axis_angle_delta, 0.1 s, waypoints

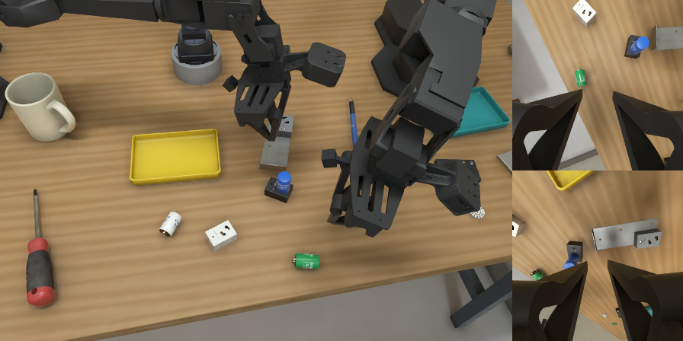R 268 115 96, 13 22 -97, -92 39 -4, 24. L 425 177 110, -7 -23 -97, -92 40 -3, 36. Camera 687 23 580, -58 9 -81, 12 99 2

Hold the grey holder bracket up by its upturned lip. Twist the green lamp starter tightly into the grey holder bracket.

right position: -0.3 1.0 -2.3; rotation: 0.01 -0.32 0.95 8.7
left position: 1.5 -1.2 -3.2; rotation: -0.13 0.26 0.96 11.0
